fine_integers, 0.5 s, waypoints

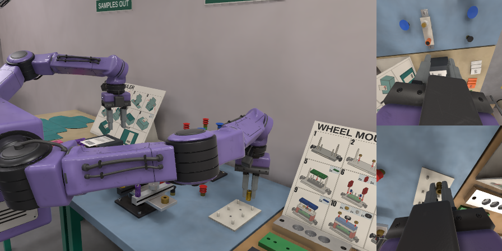R 620 -362 56, 0 0 -100, 54 -84 0, 14. L 493 146 171, 0 0 -100, -96 27 0, 38. Base. Camera -80 -779 477, 69 67 -27, 70 -71 4
61996,-36198,5614,-30106,-8914,-83,1418,49312,14622,17127,19000,-24980,61,3807,0,0,0

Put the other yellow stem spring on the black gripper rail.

51755,-22281,13889,-30081,-8925,-40,40,49258,14649,17151,19001,-24985,71,3807,15,1,-3
